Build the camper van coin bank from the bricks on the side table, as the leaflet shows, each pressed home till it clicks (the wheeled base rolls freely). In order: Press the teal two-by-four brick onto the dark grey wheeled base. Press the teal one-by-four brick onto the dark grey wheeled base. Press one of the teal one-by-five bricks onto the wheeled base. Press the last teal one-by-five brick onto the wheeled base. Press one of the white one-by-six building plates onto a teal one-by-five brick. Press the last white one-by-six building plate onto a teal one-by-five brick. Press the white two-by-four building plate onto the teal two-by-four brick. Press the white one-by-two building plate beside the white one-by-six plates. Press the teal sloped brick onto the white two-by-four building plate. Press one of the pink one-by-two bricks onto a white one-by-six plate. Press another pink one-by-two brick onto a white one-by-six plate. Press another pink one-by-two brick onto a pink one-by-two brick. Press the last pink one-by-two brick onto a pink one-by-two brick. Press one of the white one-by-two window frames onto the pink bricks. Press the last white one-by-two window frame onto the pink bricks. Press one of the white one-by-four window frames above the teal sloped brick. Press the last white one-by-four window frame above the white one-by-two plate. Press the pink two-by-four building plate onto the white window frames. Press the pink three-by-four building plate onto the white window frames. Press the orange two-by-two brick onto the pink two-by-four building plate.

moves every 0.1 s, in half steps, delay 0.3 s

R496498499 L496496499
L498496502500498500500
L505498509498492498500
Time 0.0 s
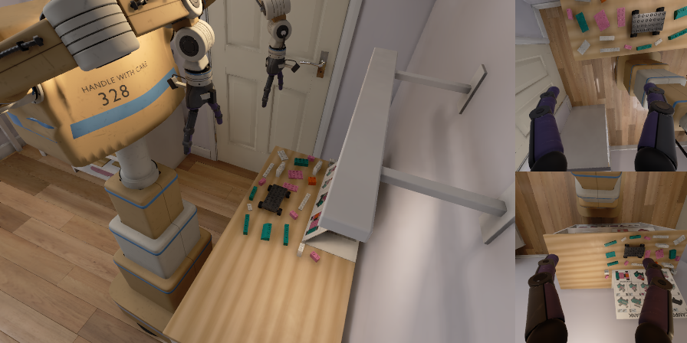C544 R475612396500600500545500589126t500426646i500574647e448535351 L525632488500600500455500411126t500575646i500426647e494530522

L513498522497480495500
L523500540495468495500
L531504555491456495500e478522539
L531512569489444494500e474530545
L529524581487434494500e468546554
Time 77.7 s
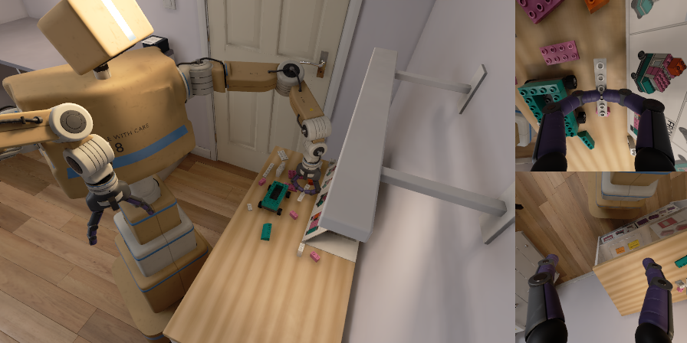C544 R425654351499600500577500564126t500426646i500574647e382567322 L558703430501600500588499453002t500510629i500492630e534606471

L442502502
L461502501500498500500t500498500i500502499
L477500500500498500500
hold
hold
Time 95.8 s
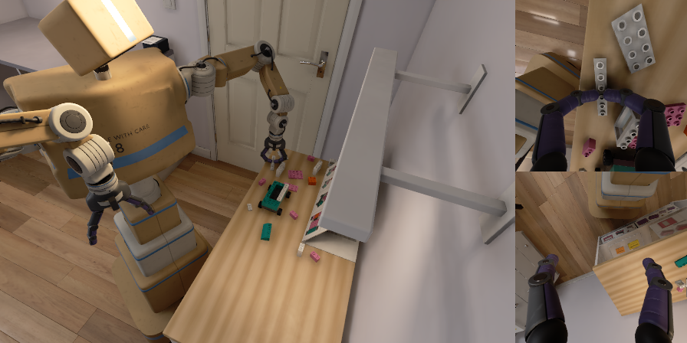C544 R425654351499600500577500564126t500426646i500574647e382567322 L532718486500600500599500486005t500511630i500490630e510609519

Lt500496501i500504501
hold
Lt500501501i500504501
Lt500500499i500502499
Lt500498498i500505497
Li500504497
Lt500497499
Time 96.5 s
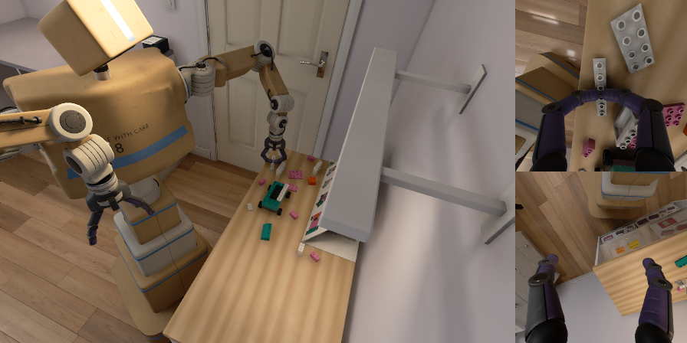C544 R425654351499600500577500564126t500426646i500574647e382567322 L532718486501600500599499487003t500510630i500491631e510609519

hold
L498496501
L498492499
L496486499
L496478501
L498480501
hold
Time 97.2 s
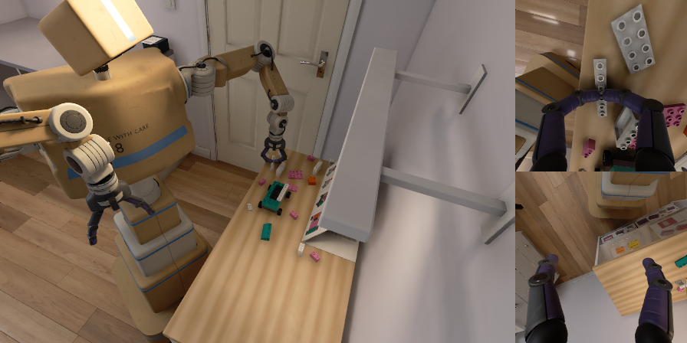C544 R425654351499600500577500564126t500426646i500574647e382567322 L532718487500600500599500487002t500510630i500491630e510609519

hold
hold
L498484501
L497468497
L496452485500502500500
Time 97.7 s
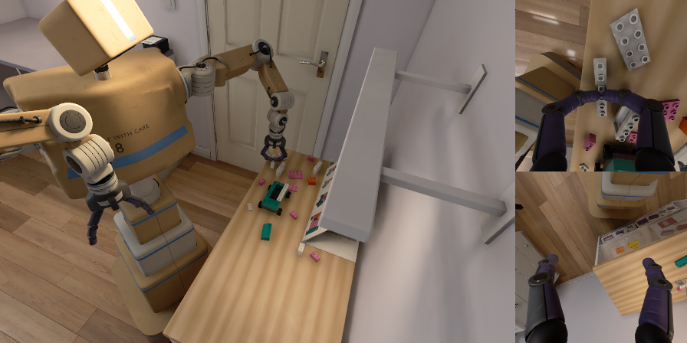C544 R425654351499600500577500564126t500426646i500574647e382567322 L532715487500600499599499487002t500510630i500491630e509608521

L493444469500504500500
L493452440502508499500
L492468415502512499500
L491476394500516500500
L489480389499520498500i500503499
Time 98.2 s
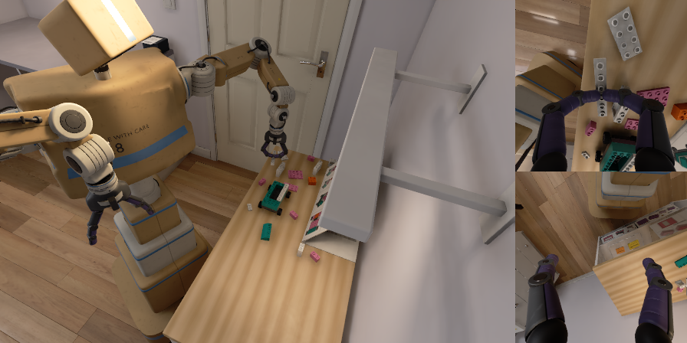C544 R425654351499600500577500564126t500426646i500574647e382567322 L531707483501600499599499485002t500510630i500491630e507607522

L488480383499522498500t500498499i500502500
L488482385499522498500e566504396
L489486395499518498500
L490490407499516498500i500502499
L490500434500510500500
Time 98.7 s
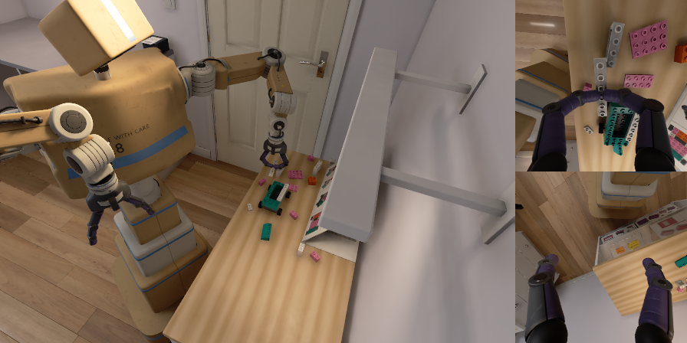C544 R425654351499600500577501564126t500426646i500574647e382567322 L530701456502600499595498470002t500510630i500491630e523610505

L494506464500506500500
L496504485
L497500497
hold
hold
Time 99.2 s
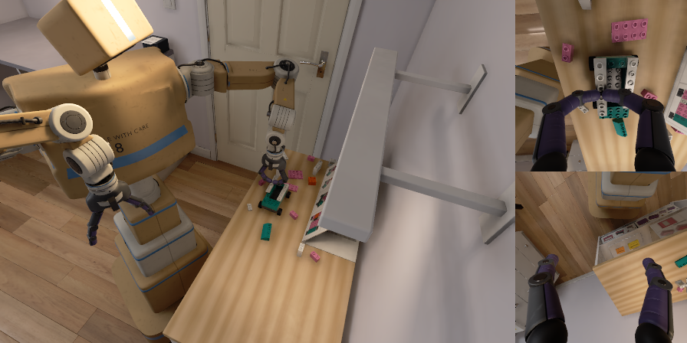C544 R425654351499600500577500564126t500426646i500574647e382567322 L528700436503600500591497459002t500509630i500491631e532611484

hold
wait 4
L498508499502500508500
L499518498506500513500
L500518500505500511500i500503498
L498512501
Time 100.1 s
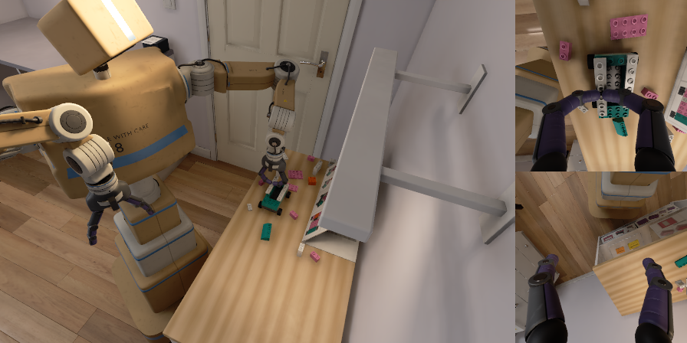C544 R425654351499600500577500564126t500426646i500574647e382567322 L528700435503600499591497458002t500509630i500491631e532611484

L496510501
L496514501
L498518501
L499520502t500497499i500504499
L499516502i500506499
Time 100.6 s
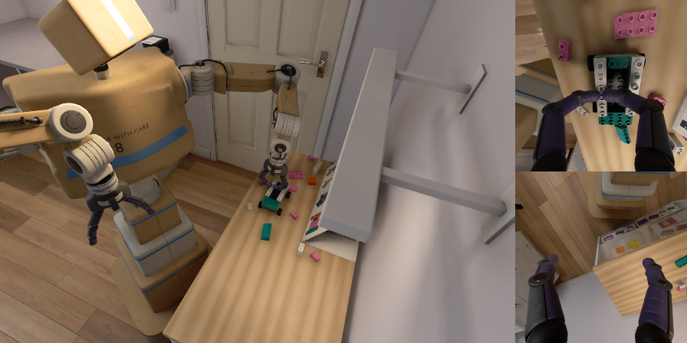C544 R425654351499600500577500564126t500426646i500574647e382567322 L528705435496600502591505459002t500510630i500491629e532613481

Li500508498
L497502505t500497500
L497494505i500509498
L499492504
Lt500496499
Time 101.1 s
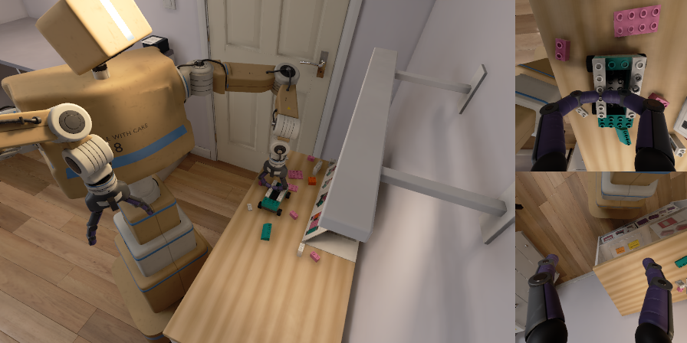C544 R425654351500600500577500564126t500426646i500574647e383567322 L528706435496600502591505458003t500509627i500490628e532613481

hold
Lt500497498i500505497
Lt500498499i500503498
hold
hold
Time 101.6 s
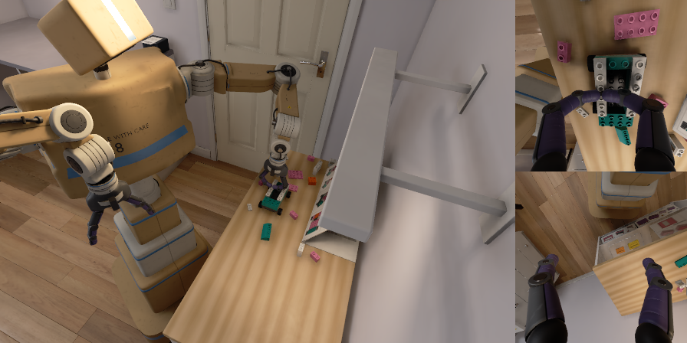C544 R425654351499600500577500564126t500426646i500574647e382567322 L528705435496600502591505459002t500509629i500491630e532613481

Lt500499500i500502499
Lt500500499i500501500
Lt500502500i500498500
Lt500505500i500495500
Lt500509501i500490500
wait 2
